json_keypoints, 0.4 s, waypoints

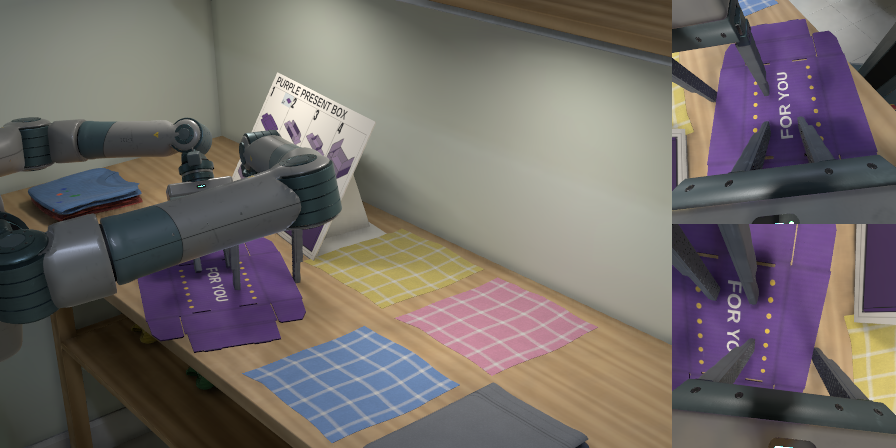R 634 -99 814, -2 2 -100, 86 -51 -3, 104. L 600 20 819, -27 -51 -82, -88 47 0, 50. Base. Camera -564 -1524 1754, 64 65 -41, 71 -71 -3
{"right": {"points": [636.5, -100.5, 933.9, 580.5, -67.0, 815.7, 686.9, -130.3, 812.2]}, "left": {"points": [632.8, 81.1, 917.2, 569.3, 36.3, 819.3, 631.0, 3.4, 819.3]}, "base": [0.0, 0.0, 0.000]}

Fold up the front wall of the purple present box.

{"right": {"points": [635.6, -99.1, 940.2, 578.6, -65.2, 822.9, 684.1, -127.5, 817.8]}, "left": {"points": [632.2, 79.9, 907.9, 569.3, 35.2, 809.5, 631.3, 2.8, 809.5]}}
